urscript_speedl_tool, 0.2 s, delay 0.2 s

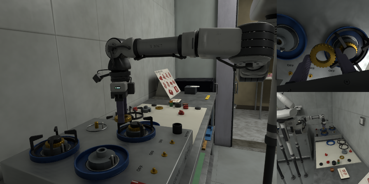R -63 183 577, -1 100 0, 7 0 100, 57. Base. Camera 372, -1 18 98, 100 5 0

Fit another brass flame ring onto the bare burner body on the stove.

speedl(in_tool([0.054, -0.152, 0.041, 0.00, 0.00, 0.00]), a=5)
rq_move(146)
set_base([0.000, 0.000, 0.00])
